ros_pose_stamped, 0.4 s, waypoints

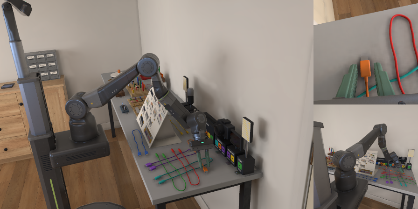R 576 -414 827, -10 -55 -83, -98 19 0, 26. Base. Camera 25 -1458 1619, 28 89 -37, 94 -33 -7
pose: {position: {x: 0.5756, y: -0.4142, z: 0.8273}, orientation: {x: 0.610, y: -0.737, z: 0.186, w: 0.225}}
gripper: {position: 0.0257}
base: {forward: 0.0000, left: 0.0000, turn_left: 0.000}

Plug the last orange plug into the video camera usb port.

pose: {position: {x: 0.5750, y: -0.4135, z: 0.8166}, orientation: {x: 0.610, y: -0.736, z: 0.187, w: 0.225}}
base: {forward: 0.0001, left: 0.0000, turn_left: 0.000}
